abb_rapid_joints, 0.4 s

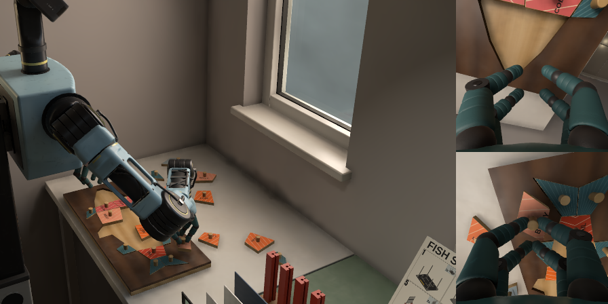R joints 32 39 -65 105 44 -86 -112, 381 -142 898, 1 -1 -100, -99 16 -1, 7, tips 19 -10 131, 19 13 131, -19 6 130, -19 -5 131. L joints -31 36 0 126 30 -90 37, 272 307 898, 0 0 -100, -96 -29 0, 23, tips 19 20 131, 19 -19 131, -19 -19 131, -19 19 131. Torso joints 862. Base. Camera -293 -1372 1872, 50 74 -44, 84 -55 3
T_ROB_R: MoveAbsJ [32.2,38.7,-65.4,105.3,44.4,-85.7,-112.5], vmax, fine, tool0;
T_ROB_R: g_MoveTo 7.2;
T_ROB_R: Set_thumb [18.8,-10.2,130.8];
T_ROB_R: Set_index [18.6,13.2,130.9];
T_ROB_R: Set_middle [-18.6,6.1,130.3];
T_ROB_R: Set_ring [-18.6,-5.4,130.5];
T_ROB_L: MoveAbsJ [-31.0,35.8,0.4,126.1,30.2,-89.7,36.6], vmax, fine, tool0;
T_ROB_L: g_MoveTo 22.8;
T_ROB_L: Set_thumb [18.6,19.7,130.8];
T_ROB_L: Set_index [18.6,-19.4,130.7];
T_ROB_L: Set_middle [-18.6,-19.1,130.6];
T_ROB_L: Set_ring [-18.6,18.9,130.5];
Set_torso [861.7];
Set_base [0.0,0.0,0.0];

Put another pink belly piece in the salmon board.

T_ROB_R: MoveAbsJ [31.7,29.3,-78.1,112.7,36.8,-90.6,-117.8], vmax, fine, tool0;
T_ROB_R: g_MoveTo 0.0;
T_ROB_R: Set_thumb [18.8,-1.5,126.9];
T_ROB_R: Set_index [18.6,-0.3,125.0];
T_ROB_R: Set_middle [-18.6,-4.9,125.0];
T_ROB_R: Set_ring [-18.6,5.6,125.2];
T_ROB_L: MoveAbsJ [-30.9,35.8,0.4,126.0,30.2,-89.7,36.6], vmax, fine, tool0;
T_ROB_L: Set_index [18.6,-19.8,130.8];
T_ROB_L: Set_middle [-18.6,-18.6,130.6];
T_ROB_L: Set_ring [-18.6,18.3,130.5];
Set_base [0.1,0.0,0.0];
